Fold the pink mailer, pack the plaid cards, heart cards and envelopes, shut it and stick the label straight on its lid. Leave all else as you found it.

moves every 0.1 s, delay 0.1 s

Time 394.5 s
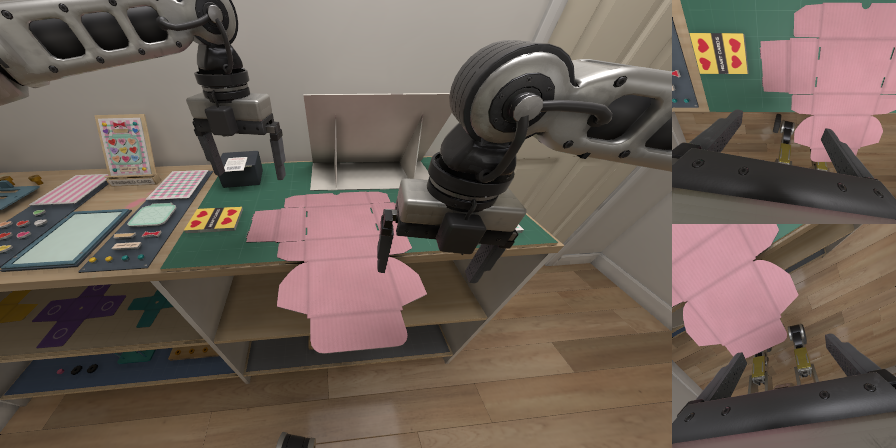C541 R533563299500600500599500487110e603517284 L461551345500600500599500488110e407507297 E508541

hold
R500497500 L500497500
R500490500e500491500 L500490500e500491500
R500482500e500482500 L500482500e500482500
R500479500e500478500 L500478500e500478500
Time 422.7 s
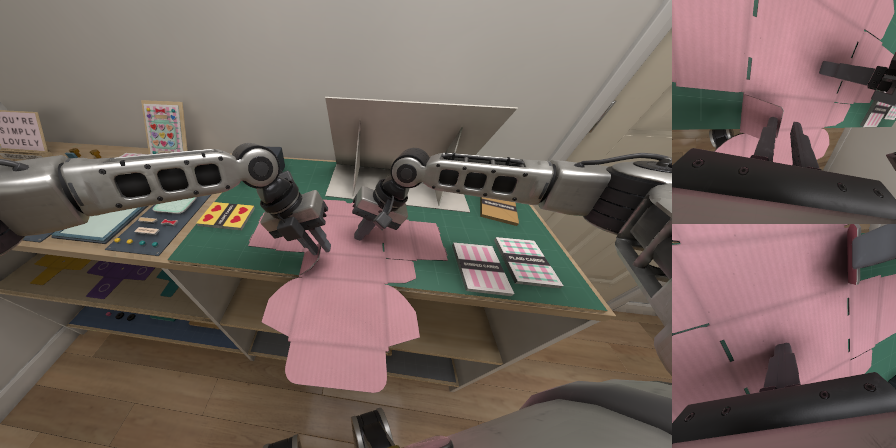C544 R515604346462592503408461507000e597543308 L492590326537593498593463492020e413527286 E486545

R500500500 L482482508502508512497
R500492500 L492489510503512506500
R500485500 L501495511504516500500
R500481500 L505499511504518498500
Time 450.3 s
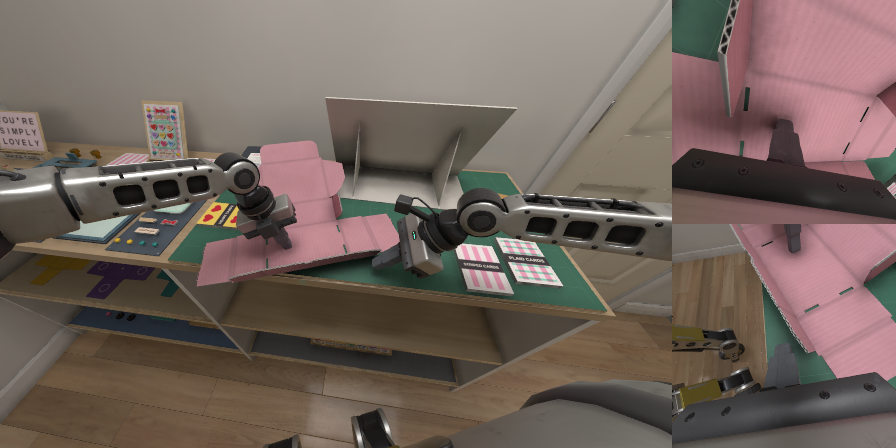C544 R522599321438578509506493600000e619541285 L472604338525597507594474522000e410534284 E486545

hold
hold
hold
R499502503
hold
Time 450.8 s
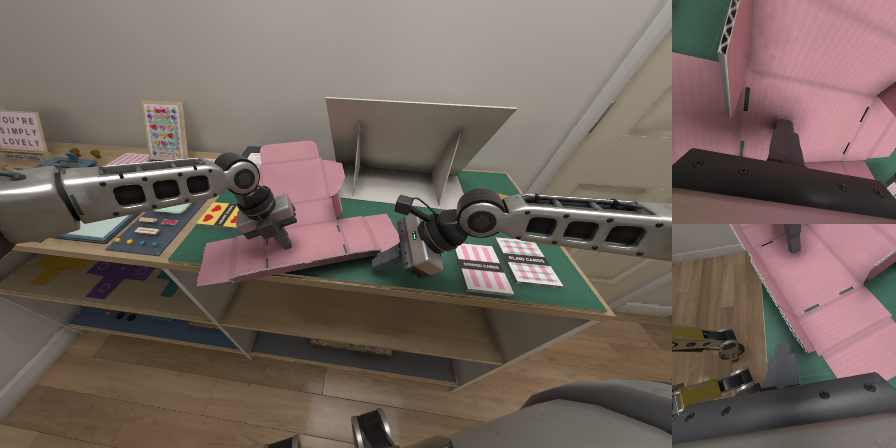C544 R522599321438578509506493600000e619541285 L472604338525597507594474522000e410534284 E486545

hold
hold
R497500514496502500500
R494499526492505500500
R492497529489508499500
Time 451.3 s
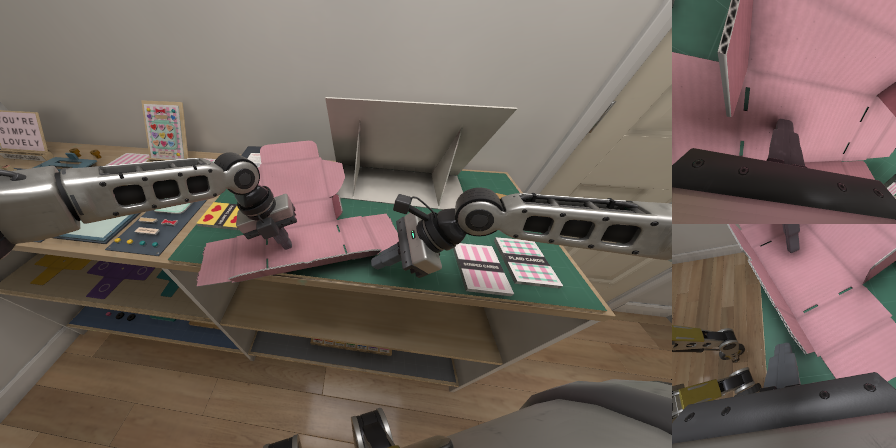C544 R521599325438578508508496600000e617542289 L472604338525597507594474522000e410534284 E486545

R490496525487510499500
R486495522486511499500
R481495520486511500500
R477498515487513500500e480503521
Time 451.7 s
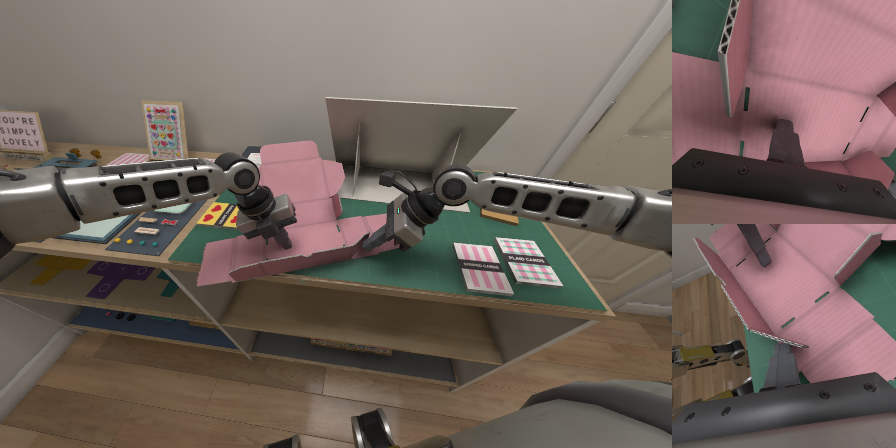C544 R516596334440580501522515596000e609545297 L472604338525597507594474522000e410534284 E486545

R475500510488514501500
R472503502490512502500
R471506495492510503500
R474510486494506504500
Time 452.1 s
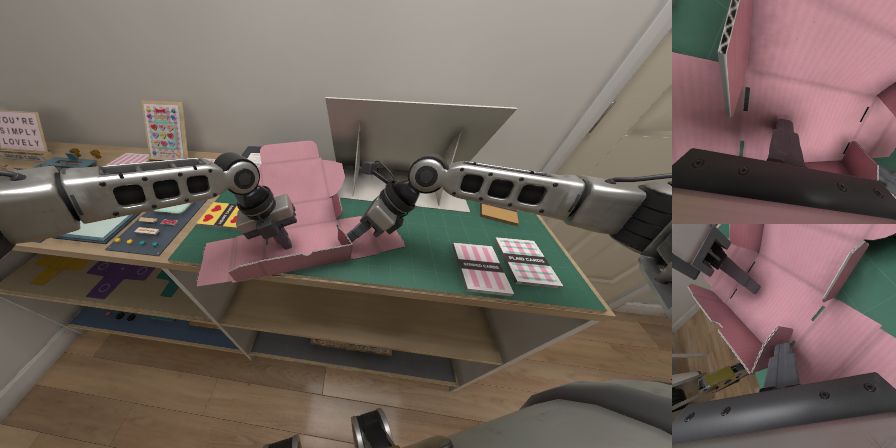C544 R505596336438579499538531587000e601548304 L472604338525597507594474522000e410534284 E486545

R479511482497502505500
R488508488
R496503498499501500500
R507497509497505494500
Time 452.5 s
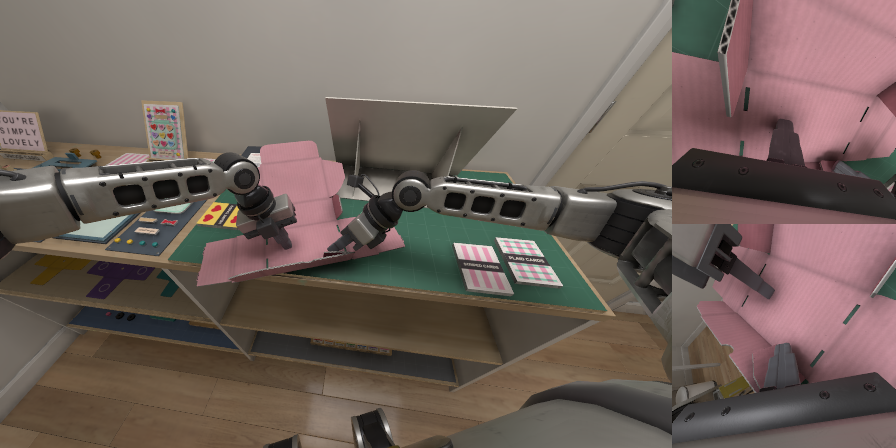C544 R498599330435576498540536584000e600550304 L472604338525597507594474522000e410534284 E486545

R517493515495509490500
R523492515495512488500
R525495512495513488510
R525497510494513488506
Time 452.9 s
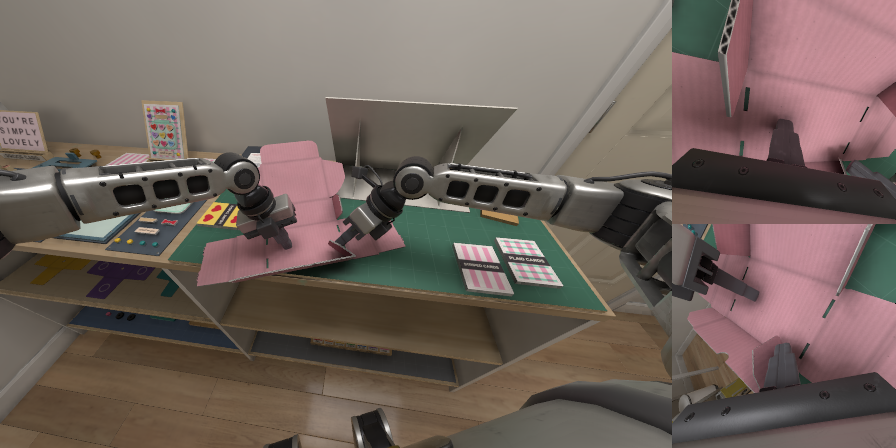C544 R507596335448585503559533574010e601545305 L472604338525597507594474522000e410534284 E486545

R526498510493514489506e503487501
R527497511493514490500
R526496512492514490514
R525496513492514491500
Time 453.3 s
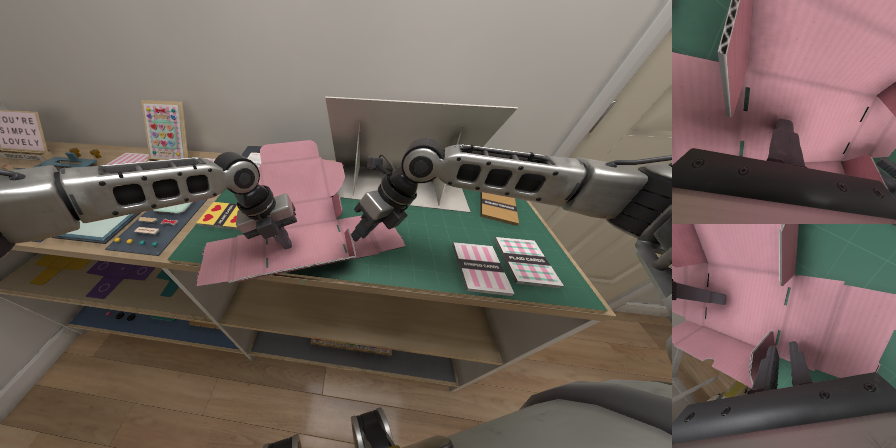C544 R516594339461592503575530559029e602541305 L472604338525597507594474522000e410534284 E486545

R525496514492514491515
R526495515492514491500
R525495514492514491515
R524496514493515491500
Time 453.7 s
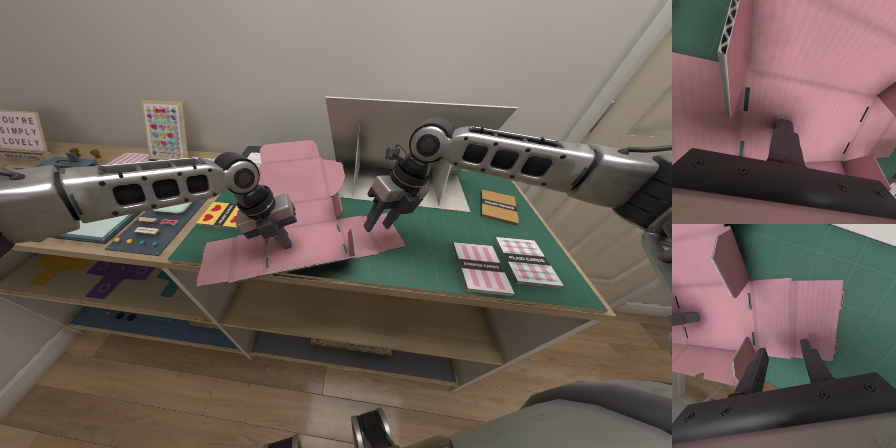C544 R527591344474596499589525538059e602538306 L472604338525597507594474522000e410534284 E486545

R523497513494514491500
R515498509497508494500
hold
hold
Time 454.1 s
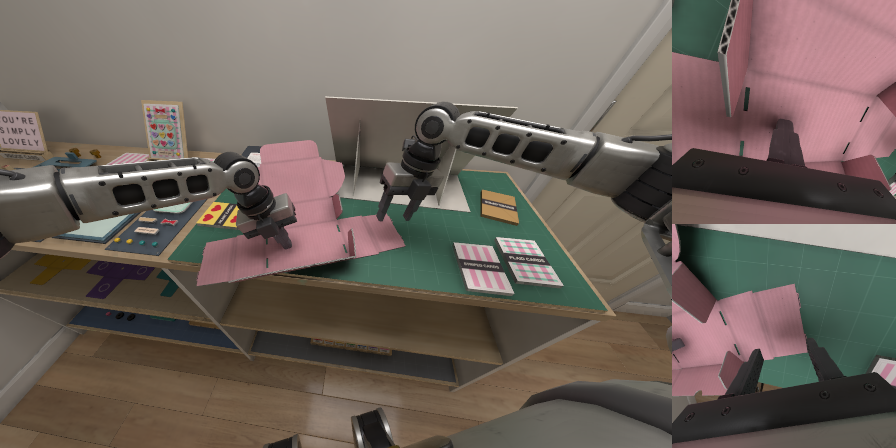C544 R535590348483599497596517522060e601537306 L472604338525597507594474522000e410534284 E486545

R499502502499500500500
hold
hold
R500501501500500500500
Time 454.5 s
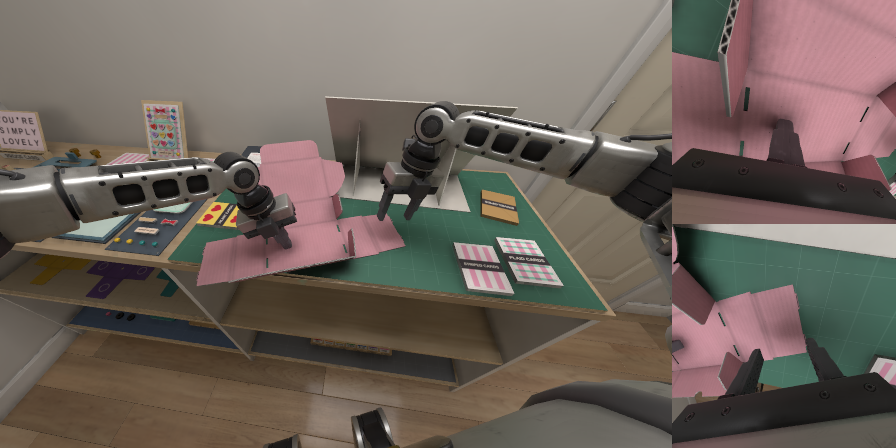C544 R535590348483599496596517522060e601537307 L472604338525597507594474522000e410534284 E486545

hold
R499508506500500499500
R498519512501499497500
R498528513501499496500
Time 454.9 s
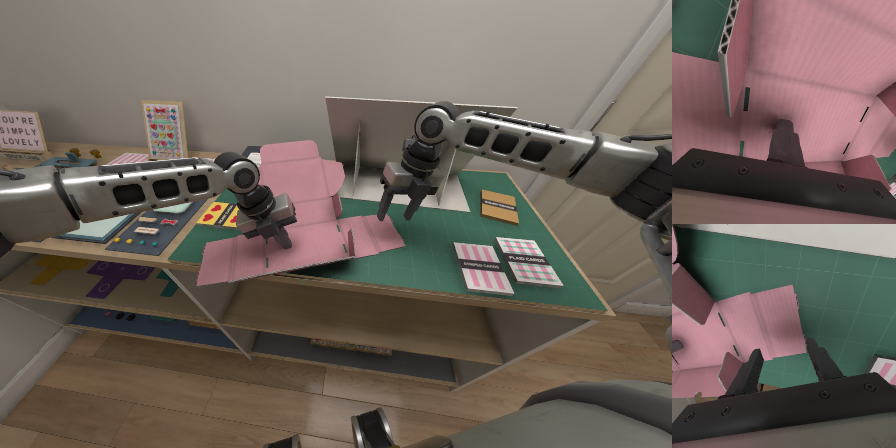C544 R535592349484599497596516522060e599538308 L472604338525597507594474522000e410534284 E486545

R499532509501499495500e490507506
R498527504
R495517501
R492509500 L501515500
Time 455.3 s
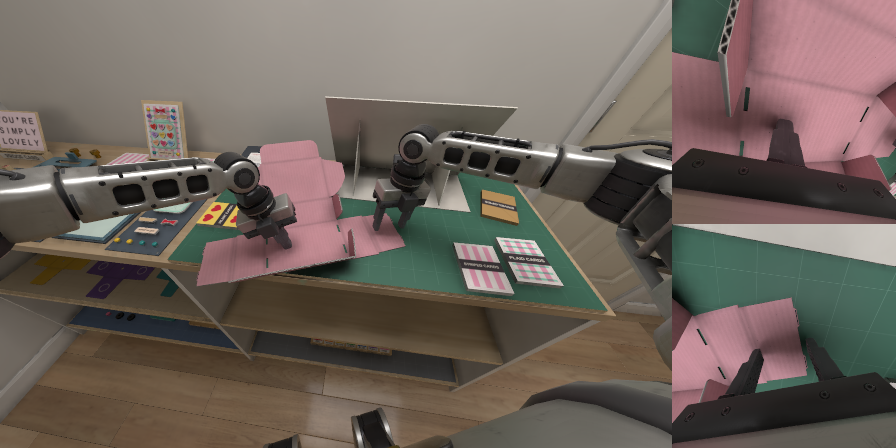C544 R534603352490599498597510523060e596541310 L472604338525597507594474522000e410534284 E486545

R489504499 L503515501
R489502499 L504515501
R490501499
R490498499
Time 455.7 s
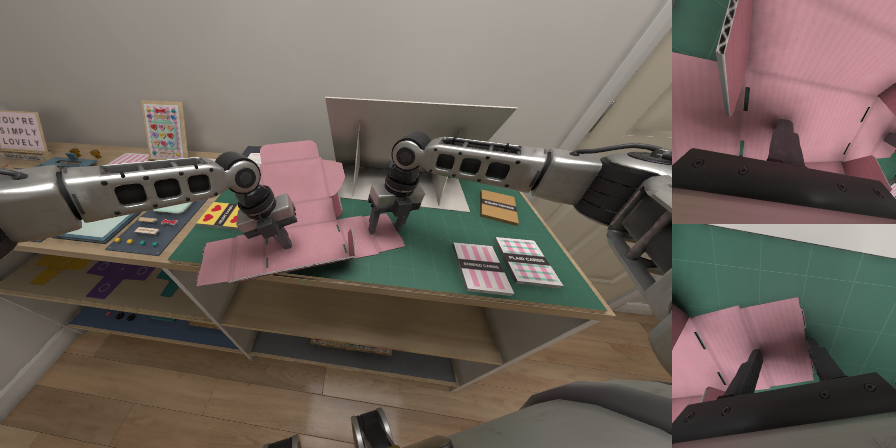C544 R532604352492600499597508523062e594541311 L472604338524597506594475522000e410534284 E486545

R490494499
R489489499
R488485499498500505500
R485483498498500508500
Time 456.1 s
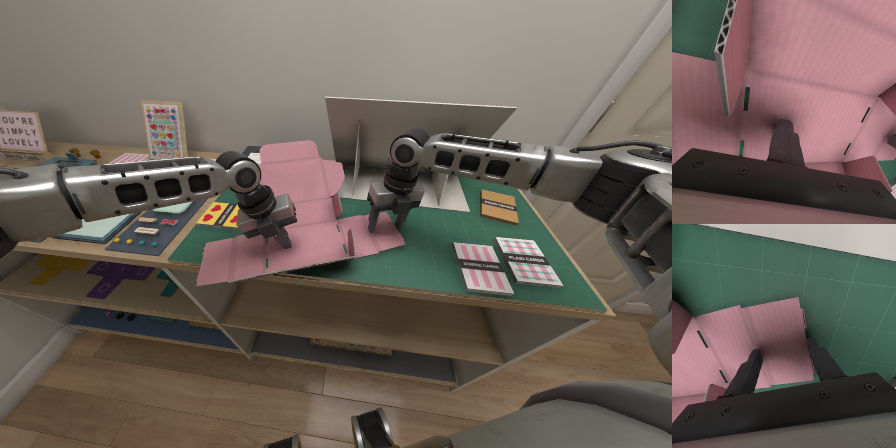C544 R532601352492600499597508523063e594540311 L472604338524597506594476523000e410534284 E486545

R483483497498499510500
R480484497497499511500
R477486496497499511500
R484493498497499512500 L503515501
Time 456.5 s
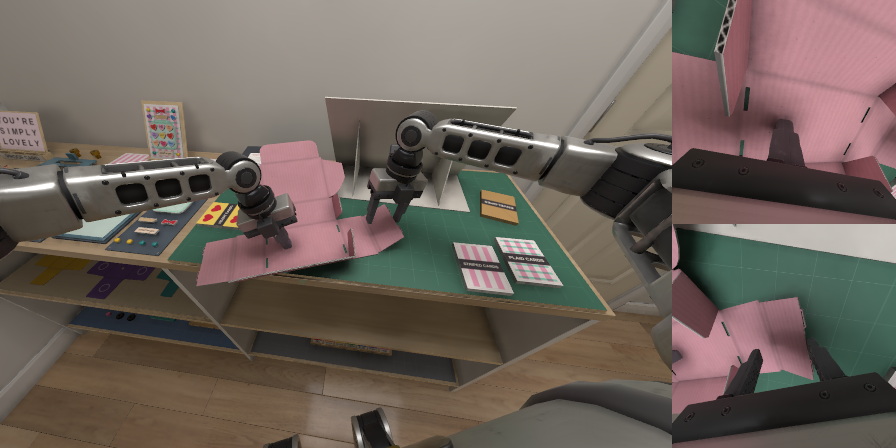C544 R528592351483599496596517522062e595538311 L472604338524597506594476522000e411534285 E486545

R499502501496499515500 L501515500
R514513505495500518500 L500515500
R522522507496500518500
R518522506496500517500
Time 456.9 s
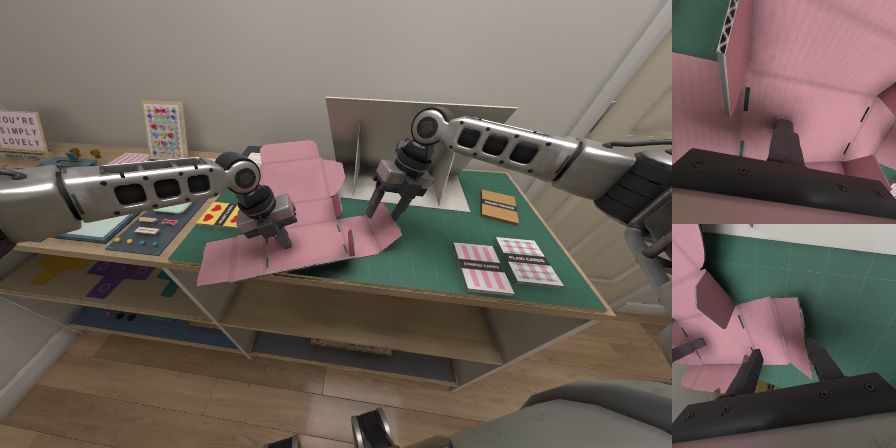C544 R532594351462592491589540521060e602542305 L472604338525597507594474522000e410534284 E486545

R506515503496500516500
R494507500496500516500e505505494
R487501499497500515500e502504497
R489499500498500511500e501506497
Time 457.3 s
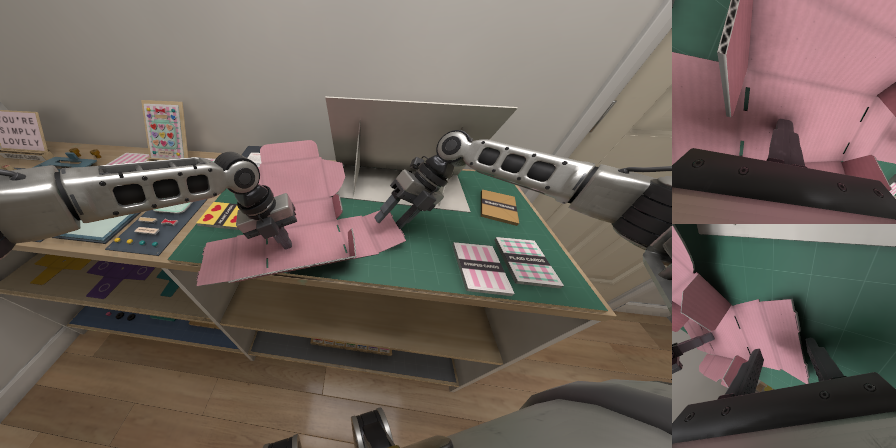C544 R532598351444582486579558519060e605545301 L472604338525597507594474522000e410534284 E486545

R493500500498500506500
hold
hold
R500502501500500500460
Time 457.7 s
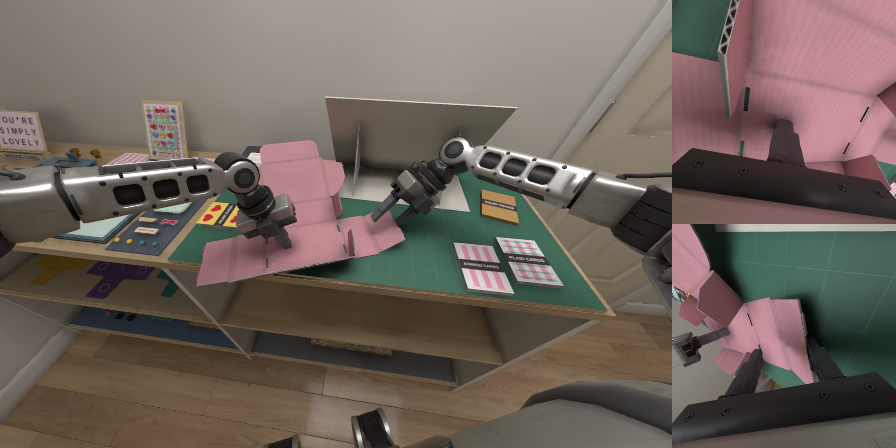C544 R530597351438577485574564518060e605546301 L472604338525597507594474522000e410534284 E486545

R500502501500500500460
R500501502500500500460
R499501502499500500480
hold
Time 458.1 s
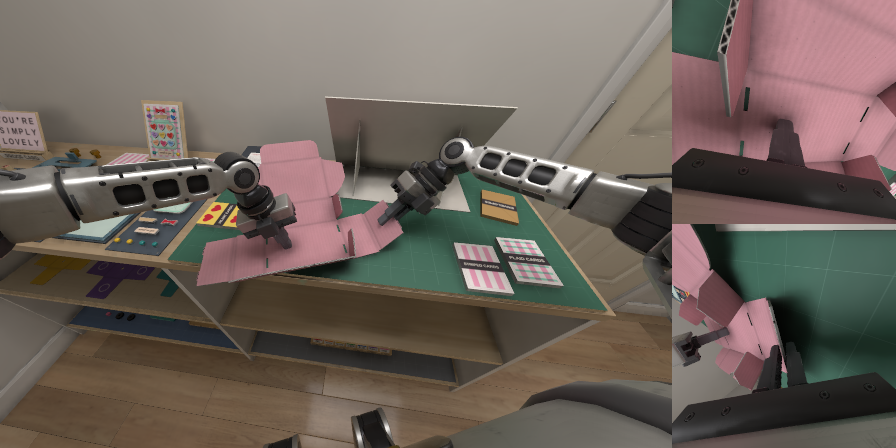C544 R529597351437576485574565518002e605546301 L472604338525597507594474522000e410534284 E486545

hold
R500496502501500495500
R497486501502500489500
R492478500503500484500
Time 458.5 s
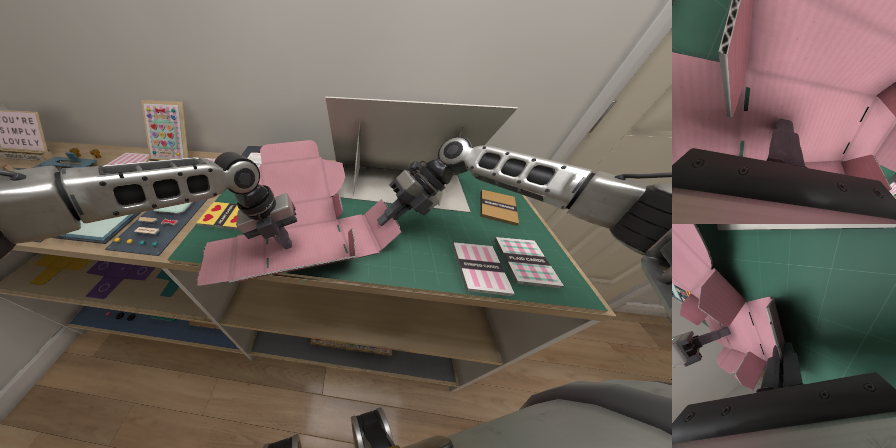C544 R528596351440579486577561519002e604544302 L472604338525597507594474522000e410534284 E486545

R489477499503500483500
R486477498503500484500
R483479498503500484500
R481481497503500484500
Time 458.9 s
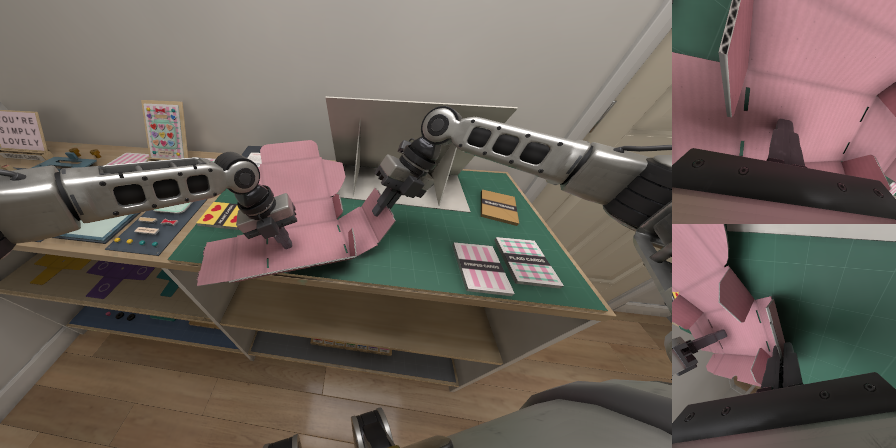C544 R523586349461592491589540522002e598538309 L472604338525597507594474522000e410534284 E486545

R479484497503500484500
R477486496503500485500
R475487496503500485500e463483519
R473490496503500484500e459482518
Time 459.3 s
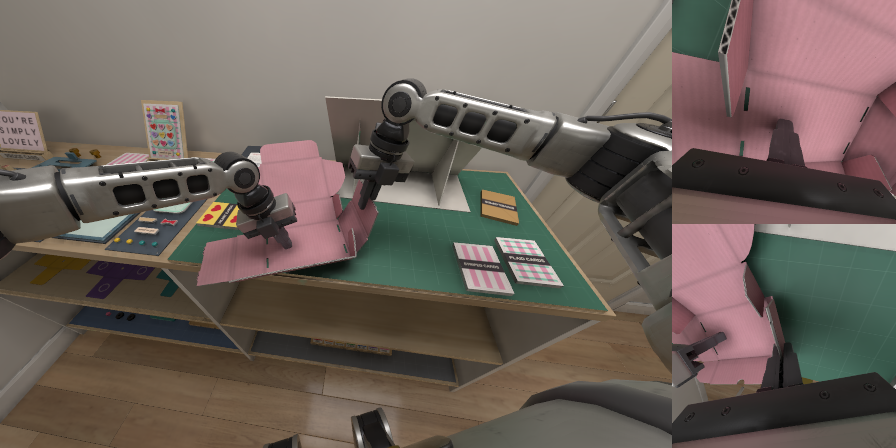C544 R513579347487599497596514523002e584532317 L472604338525597507594474522000e410534284 E486545

R472493496503500484500
R478497497502500489500
R489498499500500495500
hold
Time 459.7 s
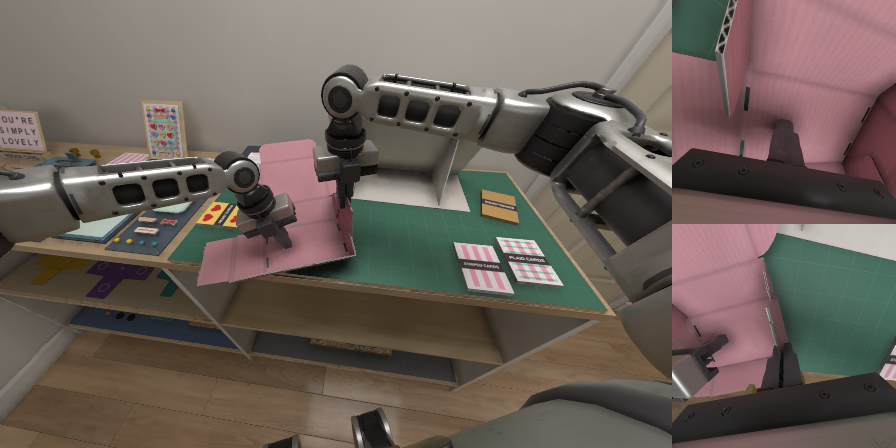C544 R505578345504600502597496524002e570528321 L472604338525597507594474523000e410534284 E486545

R499499501499501501500
hold
hold
R505500503498500507514
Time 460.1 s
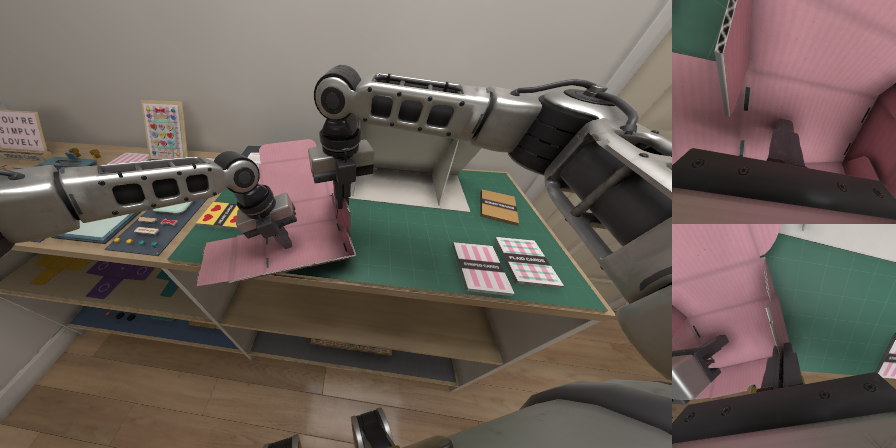C544 R504578345504600502597495524002e570528321 L472604338525597507594474522000e410534284 E486545

R513498504497500512522
R518494505496501513500
R518491505496501512500
R518484506496500511500
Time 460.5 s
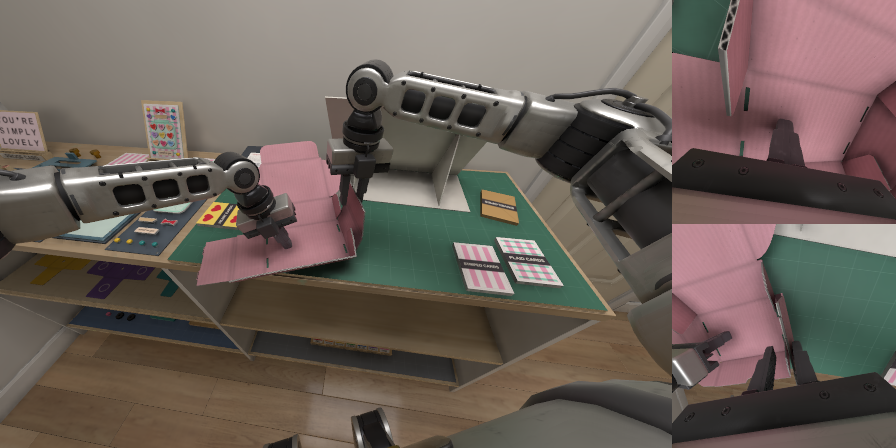C544 R511575346487599498596513523024e582530317 L472604338525597507594474522000e410534284 E486545

R517480505497500509491 L499512499
R500490503498500507500 L499493499
R481503499499500505487 L498471499499500500500
R471510495499500503500e491504504 L491454496501498496500e482477489
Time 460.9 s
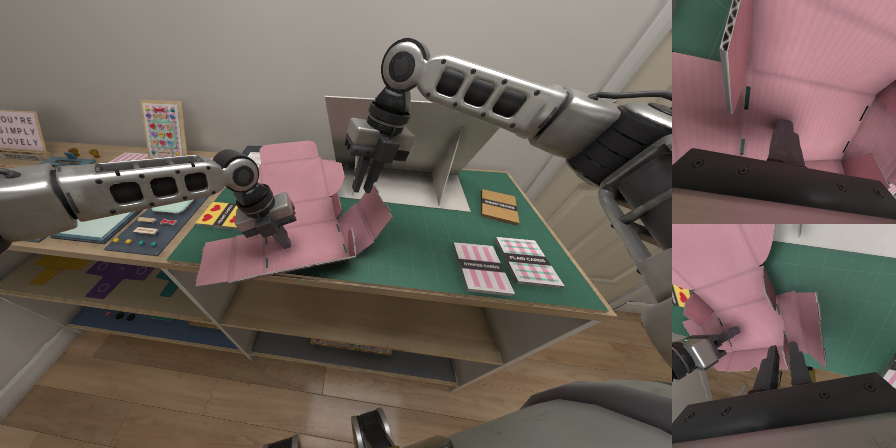C545 R511570346476597494594525523009e586530315 L472599337525597506594474523000e409531283 E486545

R471510494499500503497 L481452491503496493500e470476479
R471511495499500503500 L470462485504495491500e459488468
R473515496499500502495 L464472481505494489500e455497459
R477519496500500500500 L463483473505493488500e455502451
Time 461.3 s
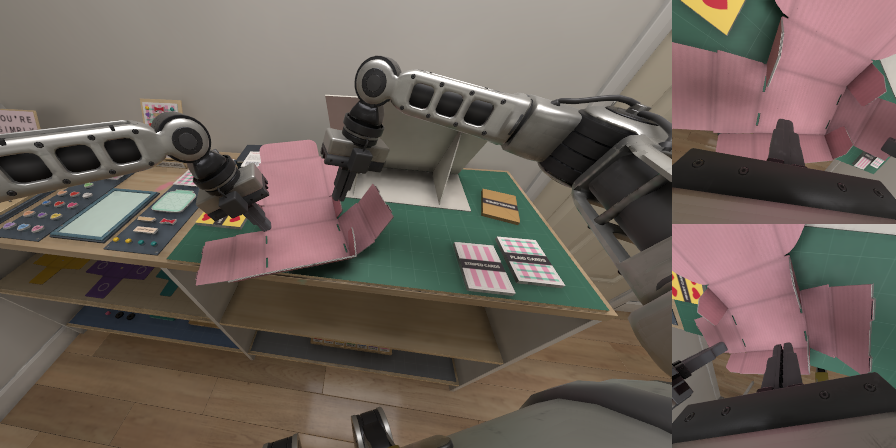C545 R499575344472596493593529522000e579532318 L461583331536592514588461527000e393526270 E486545

R481524495 L467494465505493489500e458508444
R484524497501500498500 L471502460505493491500e465508442
R487528496501500496500 L475509457504494492500
R488528497501500496500 L484516458504494493500
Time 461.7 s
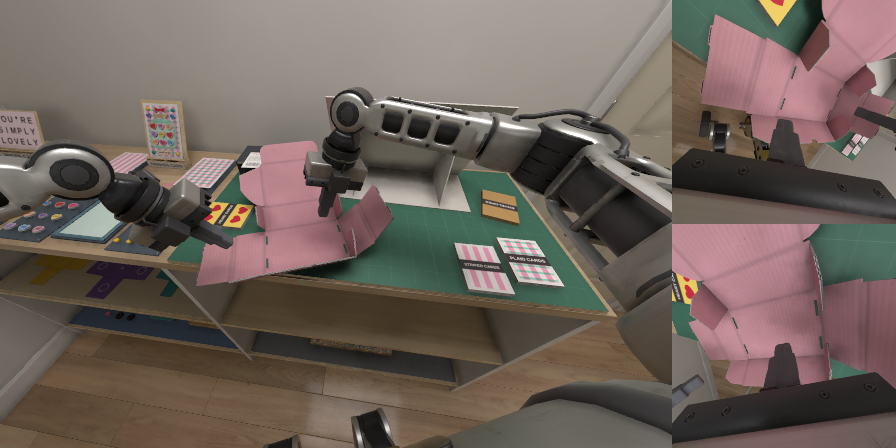C545 R492586342475597494594525522000e572536319 L448582315547585525579447532000e378529245 E486545

R488528497501500496500 L494524460504494493500
R488528497501500496500 L510532468504494494500
R489527497501500497500 L521534478504495496500
R493523498501500498500 L519525491502497498500
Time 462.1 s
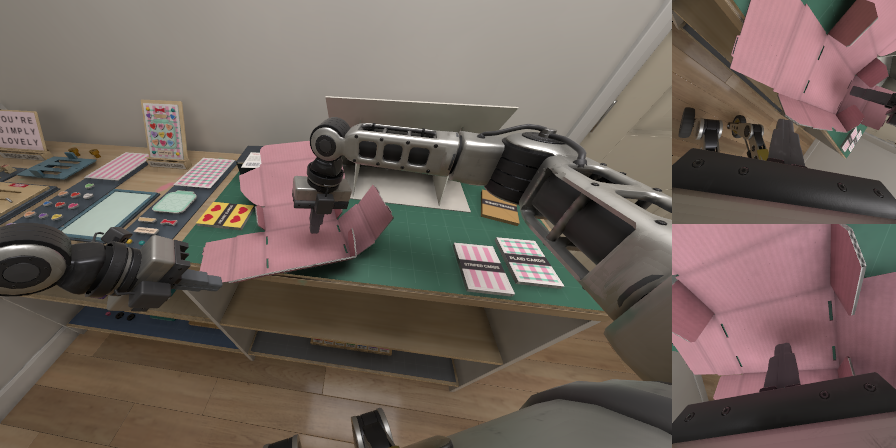C544 R487597341481598495595520523000e566541320 L451594301551579535571439535000e375534231 E486545

R498518500 L511513500
R500515500 L504507505
R501514500 L503506506
R500514500 L503506506
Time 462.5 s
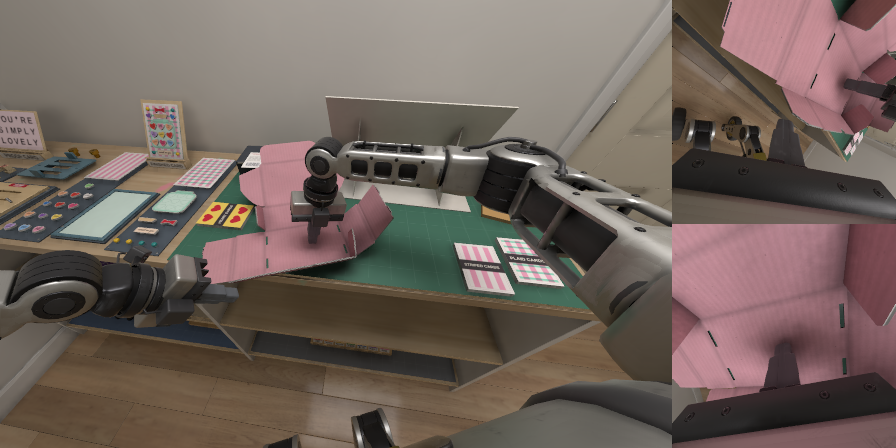C544 R486604341481598496595519523000e564544320 L454599303551578536570438535000e375536235 E486545

R500515500 L503506506
R500516500
L500502503
hold
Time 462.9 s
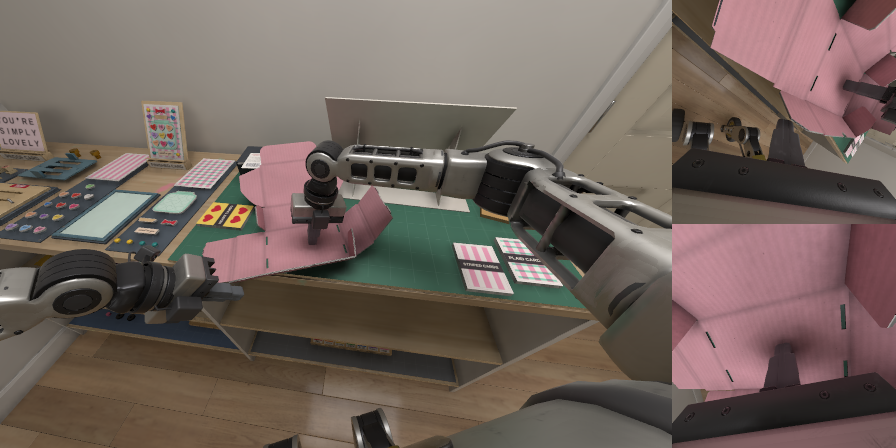C544 R486604342481598496595519523000e564545320 L455600304551578536570438535000e376537238 E486545

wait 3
L499501503
hold
L499501503
hold
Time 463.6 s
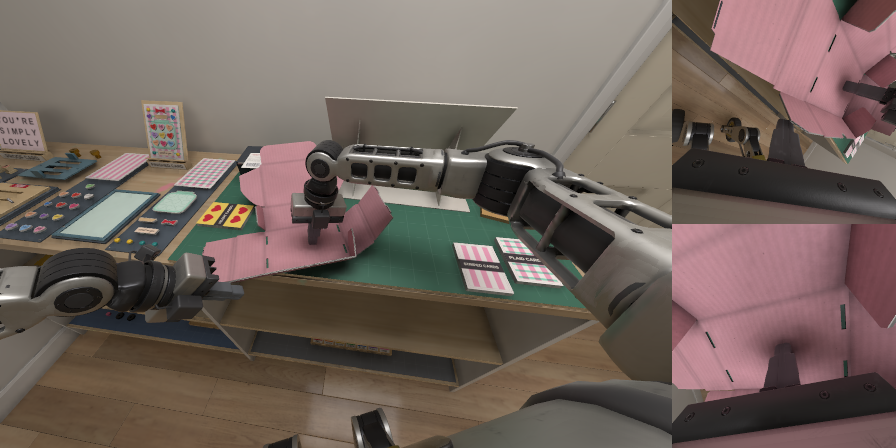C544 R486604342481598496595519523000e564545320 L455600305551578536570438535000e376537238 E486545

hold
L497499513497497498500
L494496524493494497500e505495517
L495494528490492495500
L498493526488491494500
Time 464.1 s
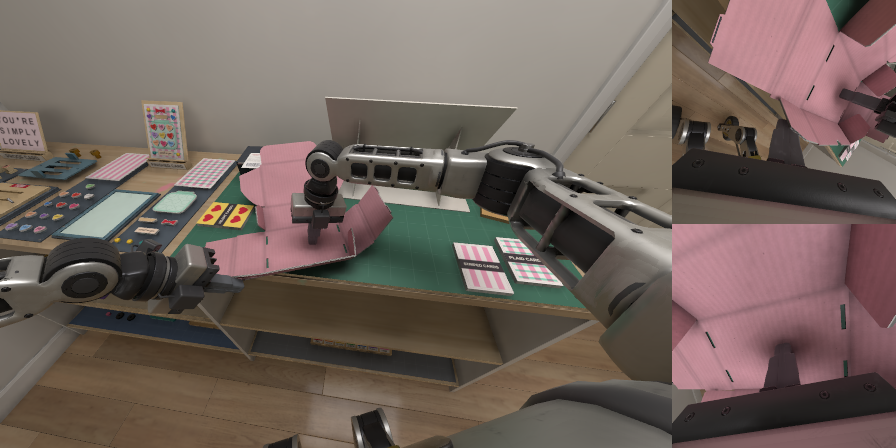C544 R486604342481598496595519523000e564544320 L453598312552579533565439545000e377536243 E486545

L503493525487490494500
L509493526487488495500
L515495523488487495500
L520498519490487494500
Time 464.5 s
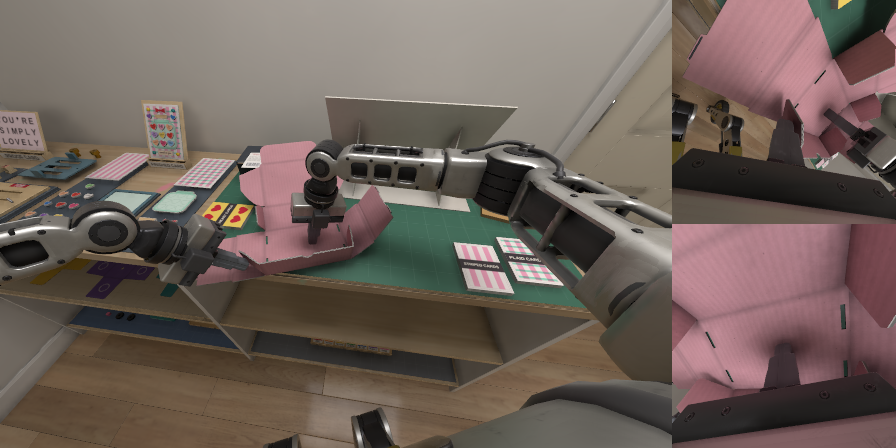C544 R486604342481598496595519523000e564544320 L456595321553580527552444564000e382535254 E486545

L524502513493488494500
L528506508494490493500
L529511500497494494500e509505513
L526513494499498495500e507506509
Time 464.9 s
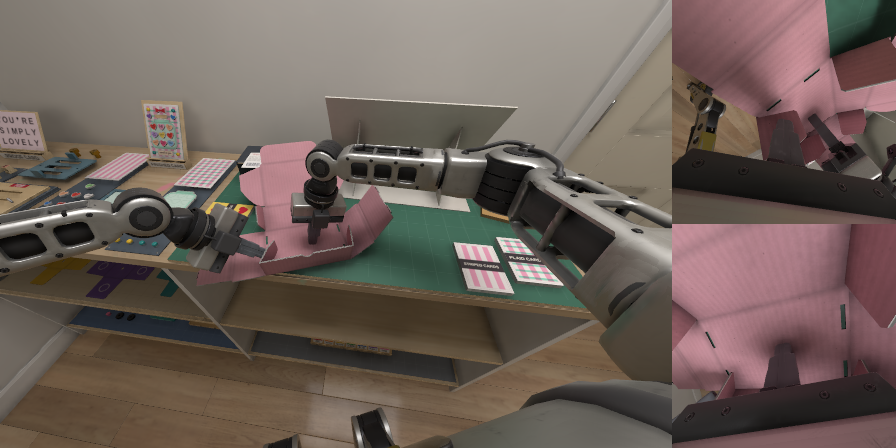C544 R486604342481598496595519523000e564544320 L467596325557578527536447577000e386537261 E486545

L516509494e503504504
L504503499500501500500
L490496504502504506500
L480492506503507512500
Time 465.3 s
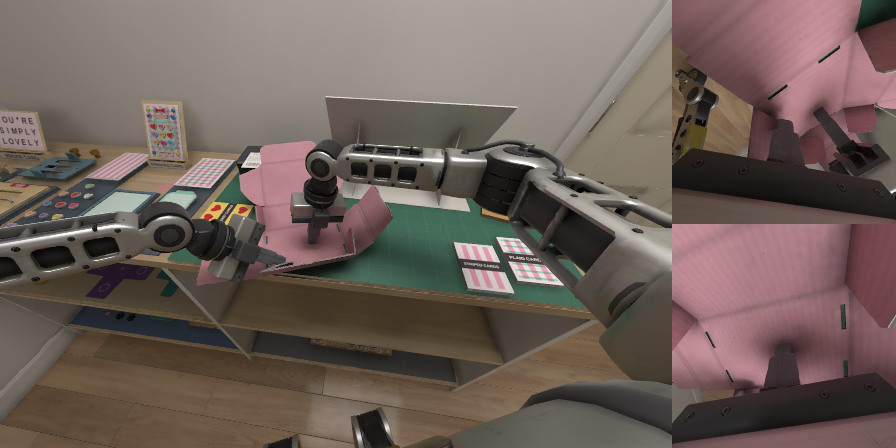C544 R486604341481598496595519523000e564544320 L472598323558577528535446576000e387537262 E486545

L474491504503509515500
L474494501503510515500
L474497498503511515500
L473498496503512514514
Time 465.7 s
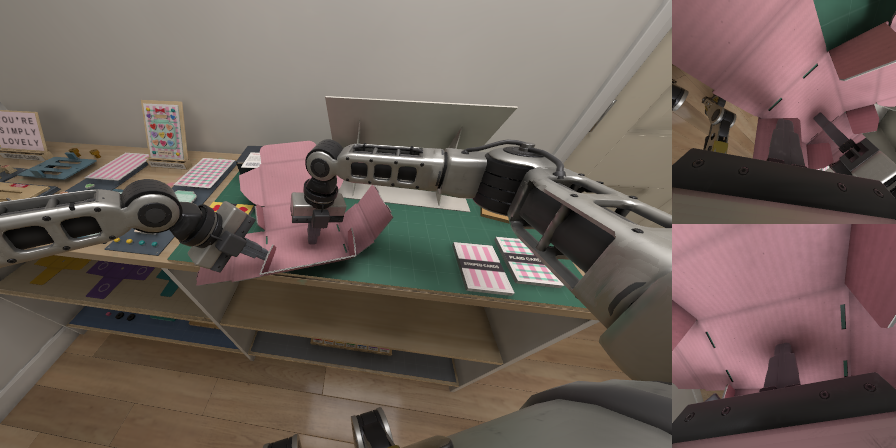C544 R486604342481598496595519523000e564544320 L462595323544586525556452567000e386531261 E486545

L472497498501514513500e496488496
Re499505499 L471497500500515512517e498488497
L471497503499515511500
L470497503498515510515
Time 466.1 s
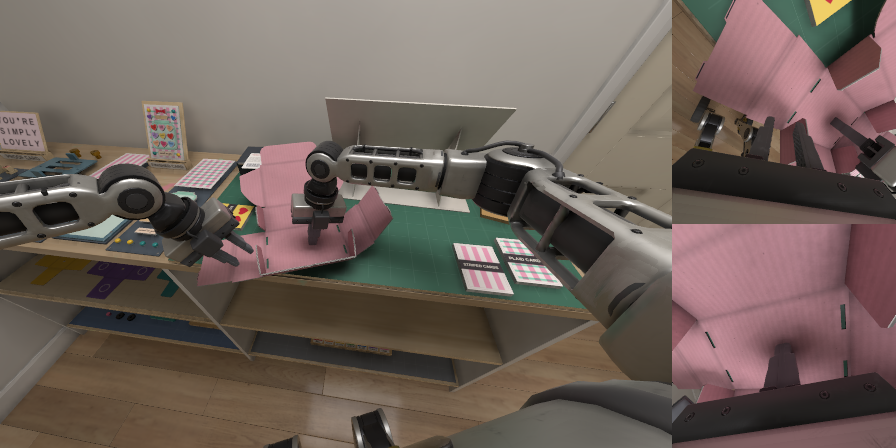C544 R486604342481598496595519523000e564544320 L450593322532593519577463552029e385527259 E486545

L469496504497516509500
L470496503497516509516
L470496504497516509500
L472496504497515508500
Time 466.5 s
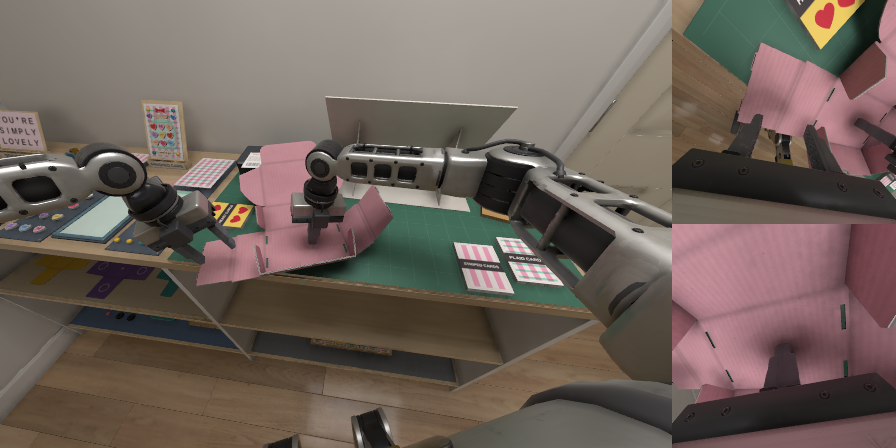C544 R486604342481598496595519523000e564544320 L435590323520598508592478531060e385525259 E486545

L482498503497510505500
hold
hold
hold
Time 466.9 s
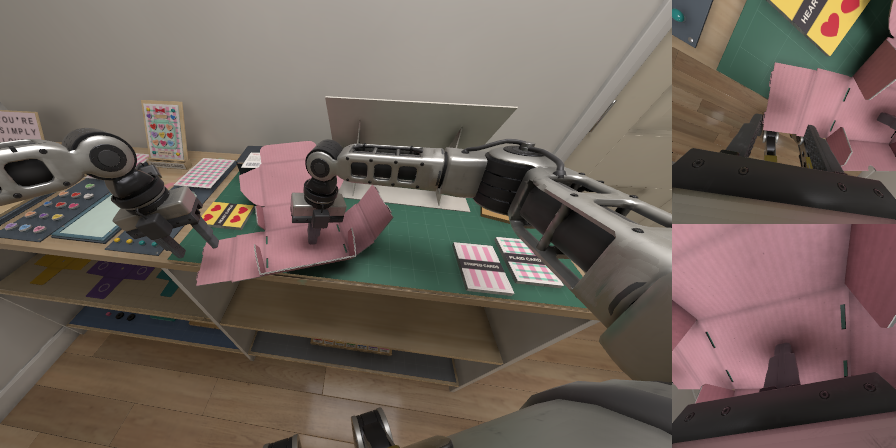C544 R486604342481598496595519523000e564544320 L431589323517599504596483523060e385525260 E486545

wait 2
L500503502
hold
L499503502
hold
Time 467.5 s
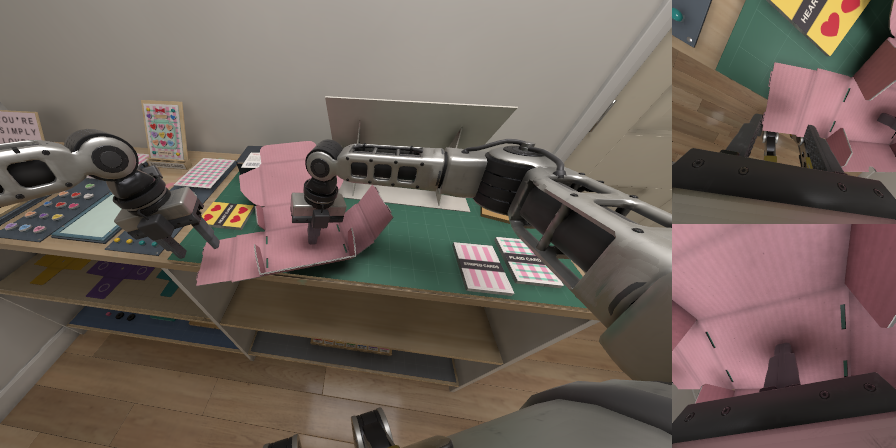C544 R486604342481598496595519523000e564544320 L431590323517599504596483524060e385525260 E486545

hold
L498513508500500502500
L496524514499500504500e509504513
L497531511498500504500
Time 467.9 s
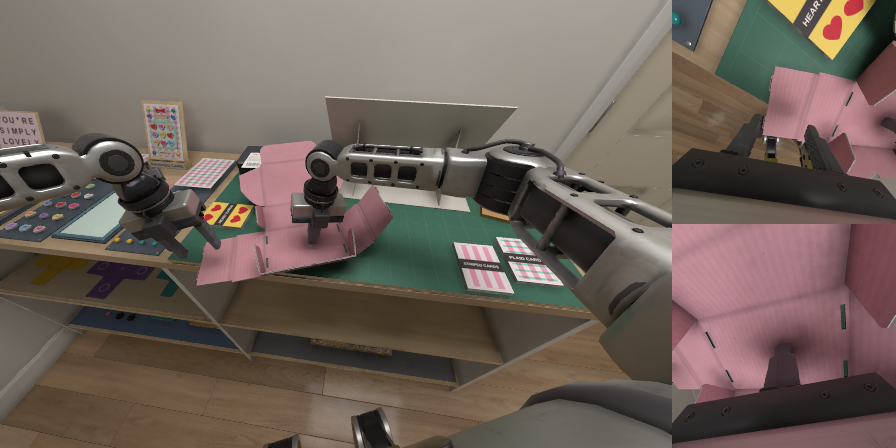C544 R486604342481598496595519523000e564544320 L430595325514599503596486524060e387526263 E486545

L499530506499500504500
L502524503
L505513504
R498516499 L509506504
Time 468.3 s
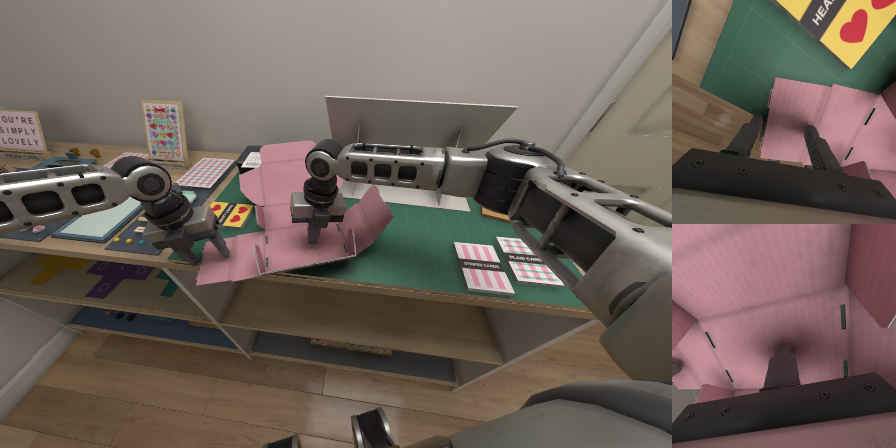C544 R486604342481598496595519523000e564544320 L431604327510599503597490524061e390529266 E486545

R497516499 L512504504
R496516499 L511503504
L508502503
L508498503
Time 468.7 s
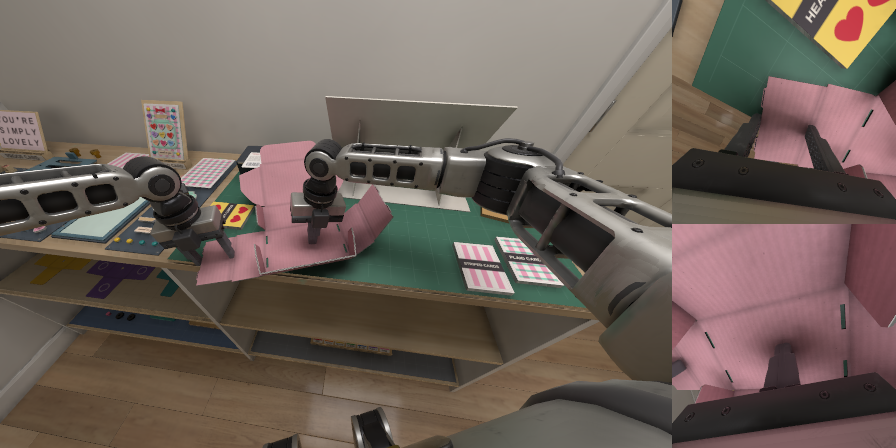C544 R486604342482598496596518523000e564544321 L432604328508600502597492524062e391529268 E486545

L508493503
L510487503501501495500
L512483504501501493500
L515482504502501492500
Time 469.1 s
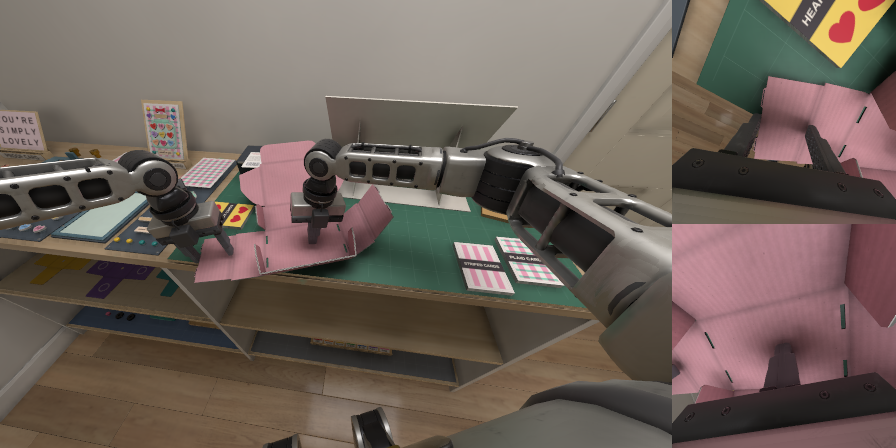C544 R486604342483598496596518523000e564544321 L433599328510599503596490524062e390528267 E486545

L518482505502501491500
L521484506502501489500e500496500
L521488506502501488500
R498516499 L505496502503500487500
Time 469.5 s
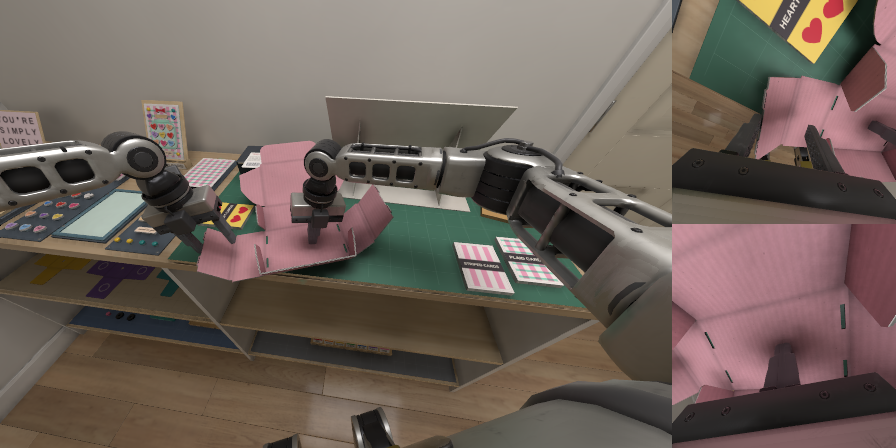C544 R486604342482598496596518523000e563544320 L439592329521598505595479523061e389526266 E486545

R500516500 L486503498503500484500
R501516500 L475513495503500483500
L475520496504500484500
L487518499504500485500
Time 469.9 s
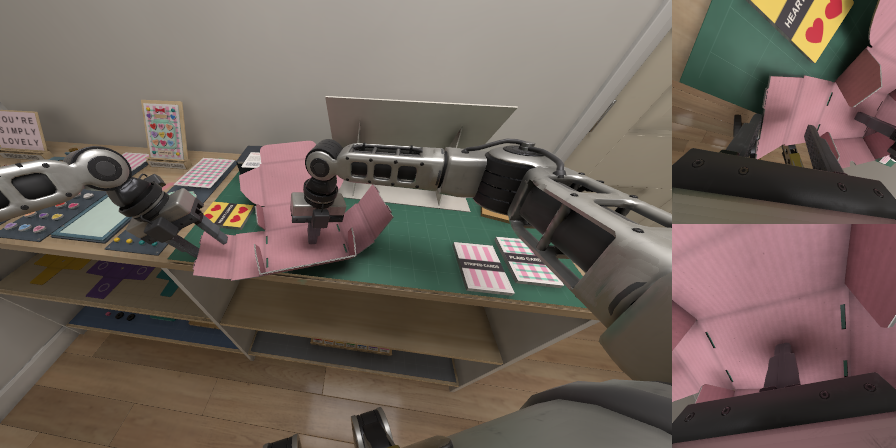C544 R486604342481598496595519523000e564544320 L431596327542590511588457522060e382533255 E486545

L500512502503500485500
L510504504503500485500
L512500505503500486500
L508499504502500492500
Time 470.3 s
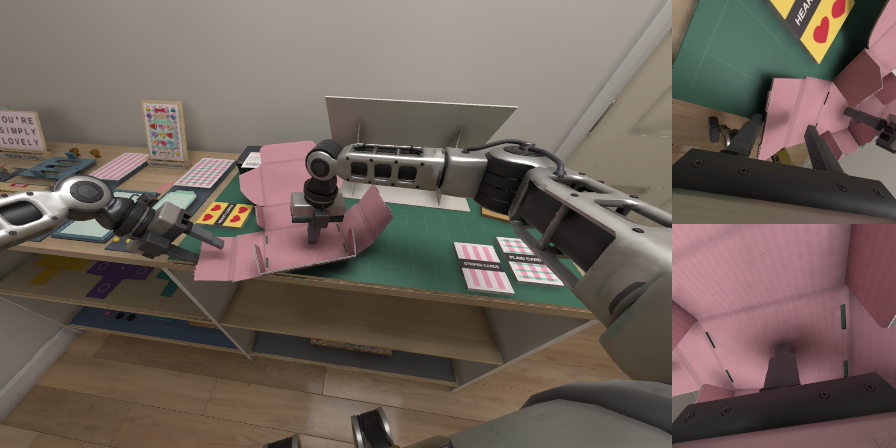C544 R486604342481598496595519523000e564544320 L434598328560578515576438519060e381539252 E486545

hold
L501501502500500499500
L500501501500500499460
L500501501500500500460
